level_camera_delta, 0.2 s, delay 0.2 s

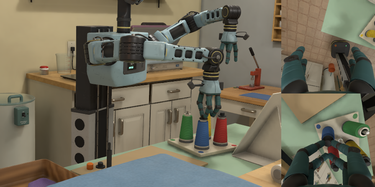R 269 373 1581, 0 100 0, -32 0 95, 11, tips 19 -14 131, 19 14 131, -19 5 128, -19 -6 128. L 418 209 2010, 0 100 0, -49 0 -87, 112, tips 19 66 131, 19 -66 131, -19 -66 131, -19 66 131. Base. Camera 524, 1 19 98, 100 -3 0

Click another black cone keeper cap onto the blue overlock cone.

R500495500500500499489t500515494i500475488m500485492r500515492 L500500500500500500500 B500500500
